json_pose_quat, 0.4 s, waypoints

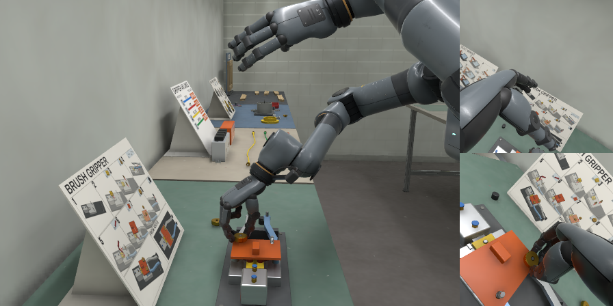R 580 -119 78, -2 -2 -100, 98 22 -2, 13, tips 12 30 123, 25 66 124, 6 52 124, -13 40 65. L 542 1 499, 48 -68 -55, -80 -60 4, 96, tips 17 13 122, 29 -106 123, 6 -107 125, -18 -107 121. Base. Camera 597 855 505, 1 -97 -23, -100 -1 0
{"right": {"position": [0.580, -0.119, 0.078], "rotation": [0.001, -0.625, -0.780, 0.012], "gripper": 0.013, "thumb": [0.012, 0.030, 0.123], "index": [0.025, 0.066, 0.124], "middle": [0.006, 0.052, 0.124], "ring": [-0.013, 0.040, 0.065]}, "left": {"position": [0.542, 0.001, 0.499], "rotation": [0.228, 0.794, -0.382, 0.415], "gripper": 0.096, "thumb": [0.017, 0.013, 0.122], "index": [0.029, -0.106, 0.123], "middle": [0.006, -0.107, 0.125], "ring": [-0.018, -0.107, 0.121]}, "base": [0.000, 0.000, 0.000]}

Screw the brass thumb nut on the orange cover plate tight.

{"right": {"position": [0.578, -0.112, 0.079], "rotation": [-0.001, -0.886, -0.464, 0.007], "gripper": 0.000, "thumb": [0.019, 0.056, 0.115], "index": [0.024, 0.054, 0.121], "middle": [0.006, 0.041, 0.118], "ring": [-0.013, 0.040, 0.060]}, "left": {"position": [0.540, 0.004, 0.500], "rotation": [0.228, 0.793, -0.382, 0.417]}}
